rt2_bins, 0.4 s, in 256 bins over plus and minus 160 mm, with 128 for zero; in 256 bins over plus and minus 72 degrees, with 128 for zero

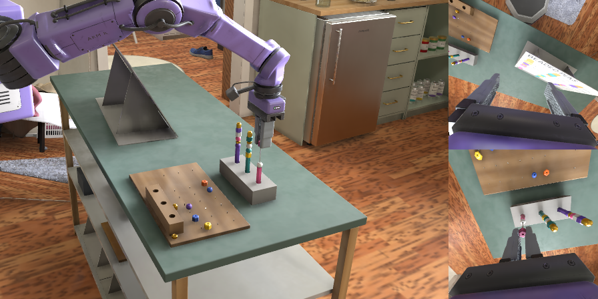R 622 -415 162, 0 1 -100, 23 97 0, 14. L 562 43 402, 0 0 -100, 0 100 0, 94. Base. Camera -214 -1241 721, 58 68 -45, 77 -64 4

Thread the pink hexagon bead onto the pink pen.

0 128 128 105 128 128 128 226 128 128 128 128 128 128 0 128 128 128
